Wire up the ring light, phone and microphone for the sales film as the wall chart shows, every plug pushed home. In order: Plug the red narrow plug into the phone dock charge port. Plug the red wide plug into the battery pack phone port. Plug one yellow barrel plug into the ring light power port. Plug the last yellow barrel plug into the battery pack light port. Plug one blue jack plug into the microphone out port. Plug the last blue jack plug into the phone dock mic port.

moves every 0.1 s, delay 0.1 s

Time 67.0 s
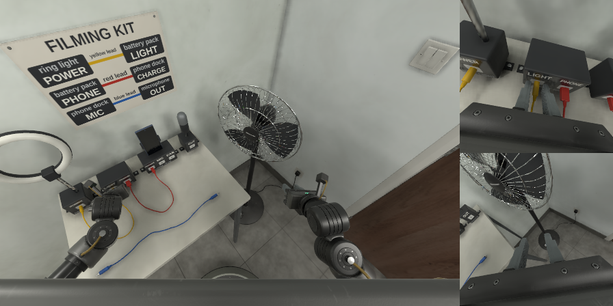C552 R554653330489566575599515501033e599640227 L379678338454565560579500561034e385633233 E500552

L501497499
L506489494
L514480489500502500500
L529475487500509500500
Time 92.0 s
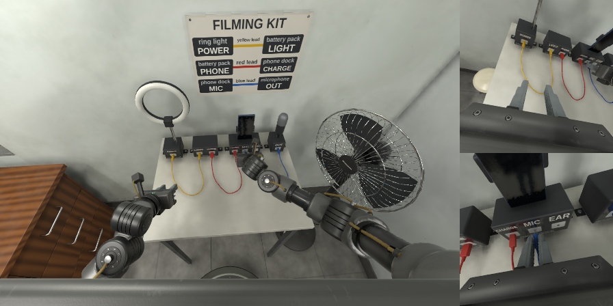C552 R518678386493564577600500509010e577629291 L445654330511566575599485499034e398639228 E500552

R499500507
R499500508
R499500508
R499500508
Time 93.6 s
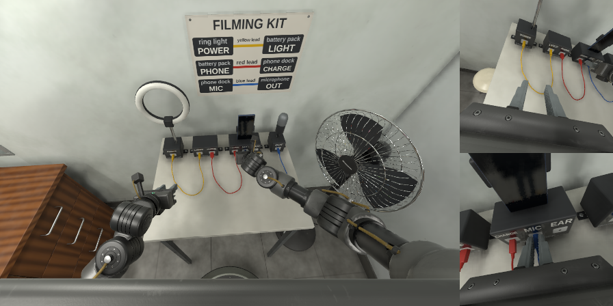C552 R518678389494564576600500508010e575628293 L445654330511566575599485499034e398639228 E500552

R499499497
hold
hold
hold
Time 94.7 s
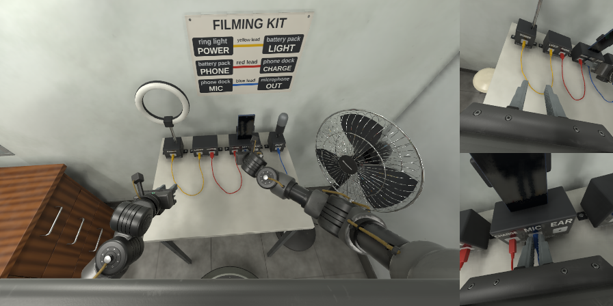C552 R518678389494564577600500509010e575628293 L445654330511566575599485499034e398639228 E500552

hold
R500500500500500500540
hold
hold
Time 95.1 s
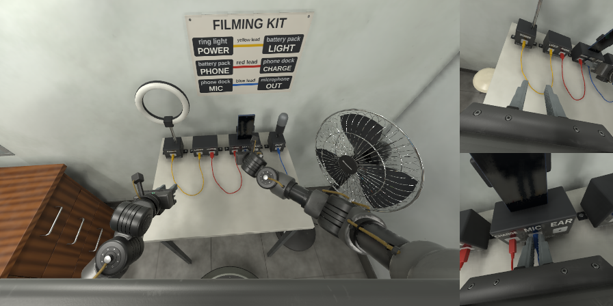C552 R518678389494564577600500509019e575628293 L445654330511566575599485499034e398639228 E500552

hold
hold
hold
R500498498
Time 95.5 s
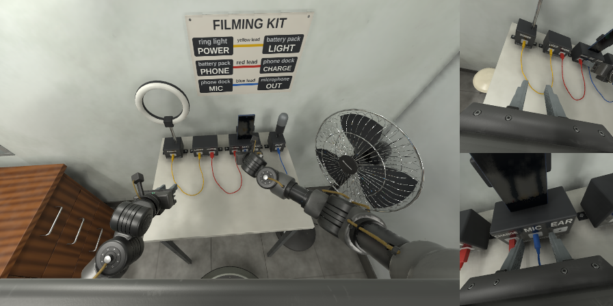C552 R518678389494564577600500509050e575628293 L445654329511566575599485499034e398639228 E500552

R500491492501497501500
R501483486502494501500
R502472479503490501500
R502463474503486501500
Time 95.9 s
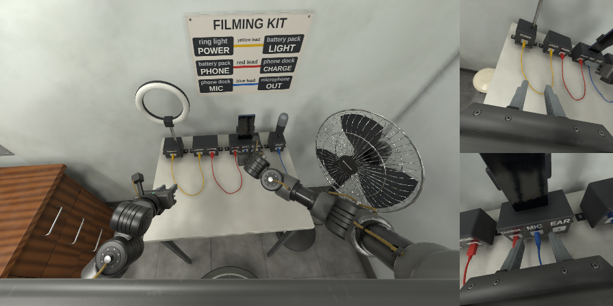C552 R518672383487562577599500516050e583628290 L446654329511566575599485499034e398639228 E500552

R502456470503484501500
R502456470504484501500
R501460473504485501500e532495488 L500500500
R501469479503488501500
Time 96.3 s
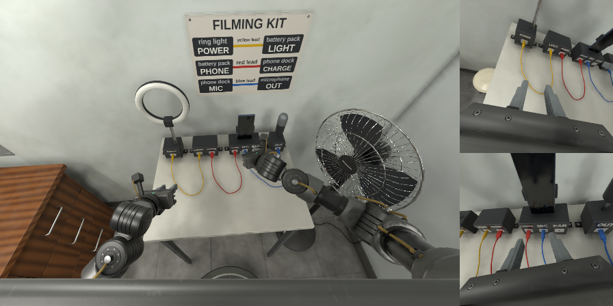C552 R519653371468557576592500538050e599626285 L446654330511566575599485499034e398639228 E500552

R500482488501493501500
hold
hold
hold
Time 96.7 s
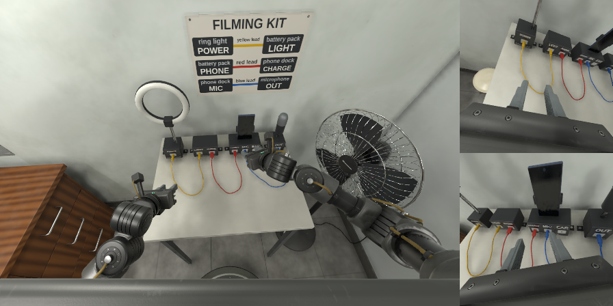C552 R519650369465557574591501542050e602625284 L446654329511566575599485499034e398639228 E500552

hold
hold
hold
hold
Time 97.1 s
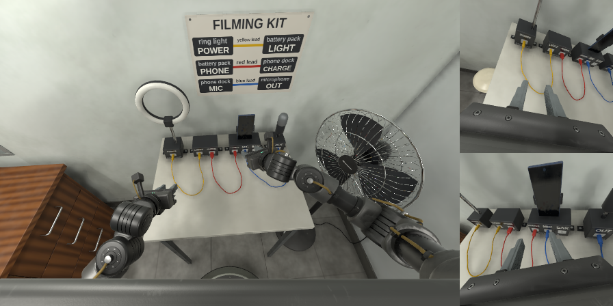C552 R519650369465557574591501542050e602625284 L445654330511566575599485499034e398639228 E500552

R500500500
hold
hold
hold
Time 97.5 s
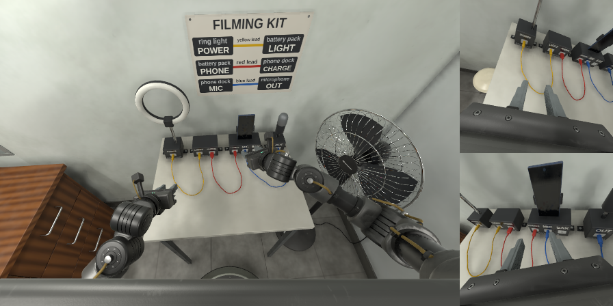C552 R519650369465557574591501542050e602625284 L446654330511566575599485499034e398639228 E500552

done
